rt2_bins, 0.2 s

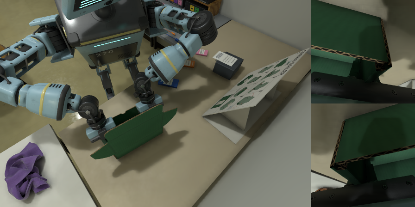R 578 -150 25, 48 8 -88, -16 99 0, 14. L 538 69 23, 47 7 -88, -17 99 -1, 14. Base. Camera 885 -44 714, -53 18 -83, 36 93 -3

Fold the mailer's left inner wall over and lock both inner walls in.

0 128 128 128 128 128 128 223 128 128 143 128 128 128 222 128 128 128
